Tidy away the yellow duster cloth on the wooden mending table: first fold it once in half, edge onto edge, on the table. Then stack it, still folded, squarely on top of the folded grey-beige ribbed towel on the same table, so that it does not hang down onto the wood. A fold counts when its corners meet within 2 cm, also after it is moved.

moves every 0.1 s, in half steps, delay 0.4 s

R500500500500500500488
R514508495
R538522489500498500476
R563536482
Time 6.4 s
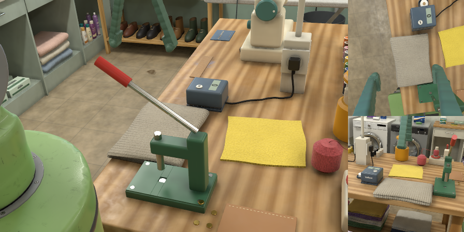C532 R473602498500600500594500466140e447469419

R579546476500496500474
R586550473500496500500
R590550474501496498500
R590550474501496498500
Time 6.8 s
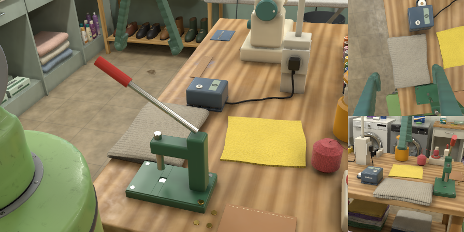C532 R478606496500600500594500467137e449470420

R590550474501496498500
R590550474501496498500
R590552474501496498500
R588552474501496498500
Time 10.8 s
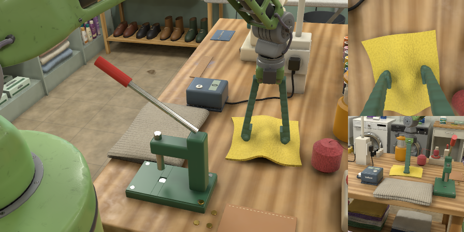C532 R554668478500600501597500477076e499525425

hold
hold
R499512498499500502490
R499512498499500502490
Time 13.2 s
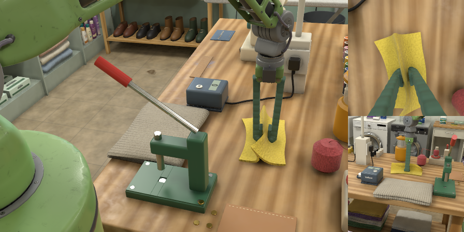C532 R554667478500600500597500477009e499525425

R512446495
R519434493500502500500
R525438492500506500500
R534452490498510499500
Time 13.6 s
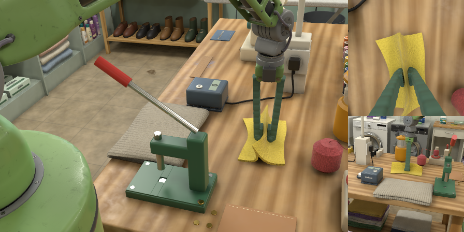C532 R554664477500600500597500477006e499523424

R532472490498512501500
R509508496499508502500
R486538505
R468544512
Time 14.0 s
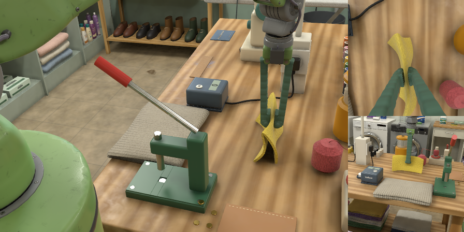C532 R559652476500600501596500474006e499517422

R459536514
R455532515501502498500
R455534515
R457532513
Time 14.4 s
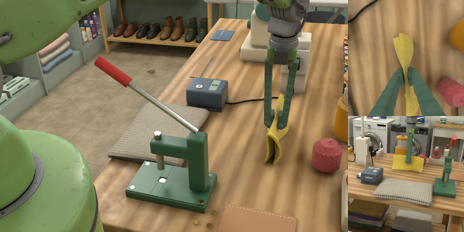C532 R559655476499600500595501469006e500519421

R461524512500498500514
R475512508
R491502504499500502534
R496498501
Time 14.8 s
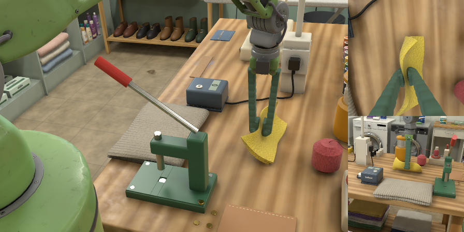C532 R550662479500600500595500468006e497519425

R493498502502500501540
R491496504502500501540
R491494502500500500540
R493492502500500500540
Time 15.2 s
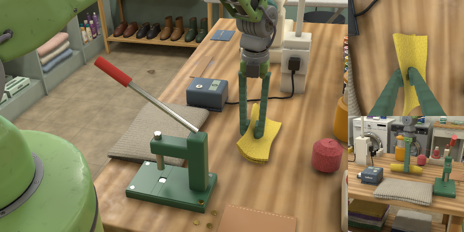C532 R545664480500600499595500469013e494519427

R495490503500500500540
R498488501500500500540
R500488500499500502540
R501490498499500502540
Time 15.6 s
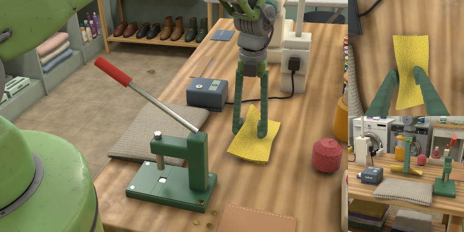C532 R543663481500600500595500469047e493518427

R502492499500500500540
R504494499500500500540
R504496499500500500540
R504496499500500500534
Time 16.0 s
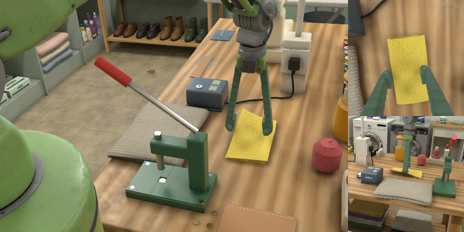C532 R543661481500600500595500469083e493516427

R502494499
hold
R500500500
hold
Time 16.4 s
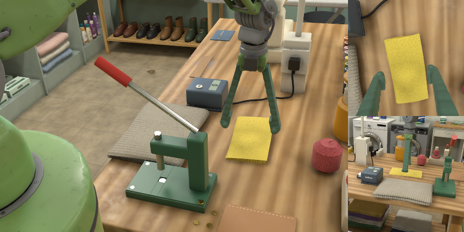C532 R544660481500600500595500469119e493515427

hold
R509518498500498500500
R517536498500496500500
R517542498500496500500
R511536499
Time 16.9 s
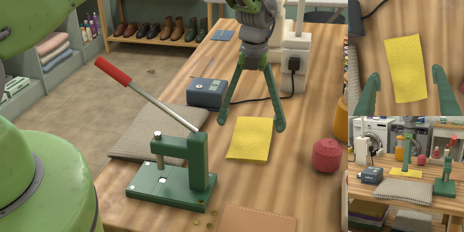C532 R544659481500600500595500469140e493515426

R504530499
R502528501
R506518500
R509506496501500498484
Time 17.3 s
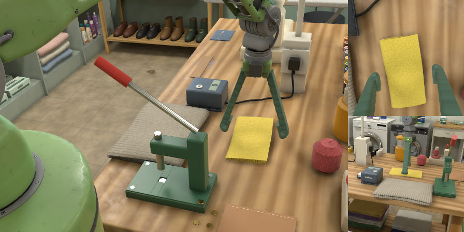C532 R547665481499600500596501471140e495521427

R514500495499500496500
R518496494498500491469
R518490494496500484500
R516484494493500480460
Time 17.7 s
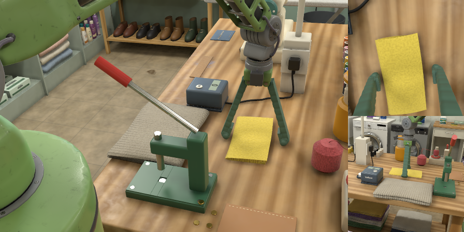C532 R548670480500600500596500471140e496525428

R514478495492500477460
R511476497492498477460
R506476500492498477460
R502478501492500475460
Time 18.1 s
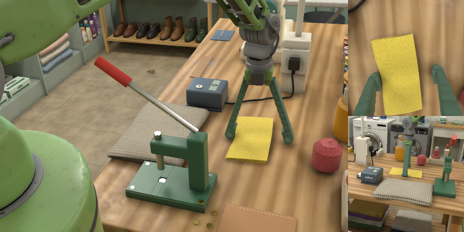C532 R550669479506600499596494471139e495523428

R500482500492502475460
R496484501492500477460
R493486502492500477461
R495488503494500478460
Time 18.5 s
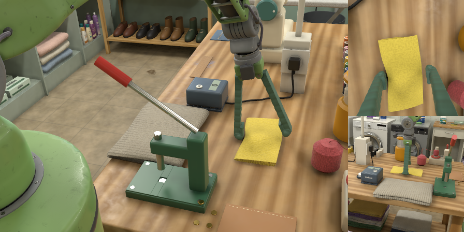C532 R553664479523597493593476473103e489517431

R496492501495500486464
R496496501497500495460
R498498501500500500466
R496498501500500500460
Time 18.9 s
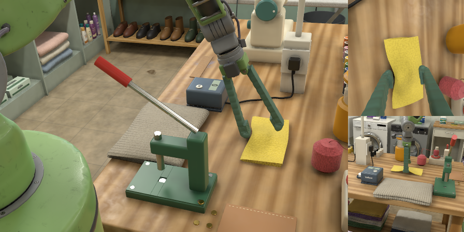C532 R552661479540591488587459474067e482514435

R496496501
R495498503
R496502501
R496504501
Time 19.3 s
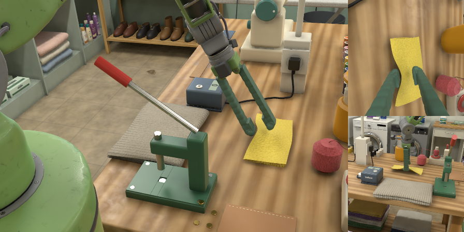C532 R551659479545588487585453475031e479514437

R496504501
R495502503
R498500501
R498494499499500502500
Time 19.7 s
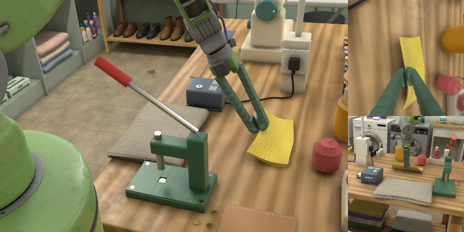C532 R550659479545588487585453475002e478513437

R489482503502500507500
R478470506505500514500
R471460509507500520500
R471456509506500524500
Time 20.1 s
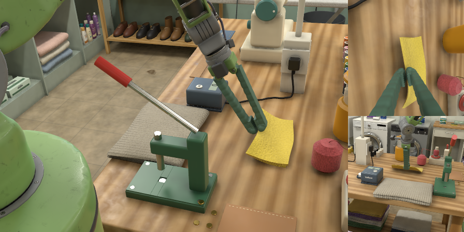C532 R549660480545588487585453475001e478514438

R473458507506500524500
R476464506506500522500
R486478505
hold
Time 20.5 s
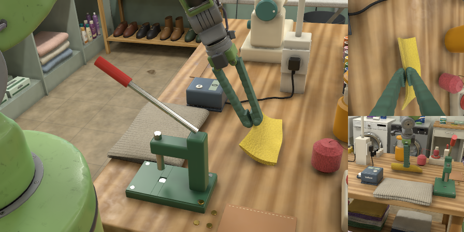C532 R545654481537592489588461474001e478507435

hold
R500502500499502502500
hold
R500500500
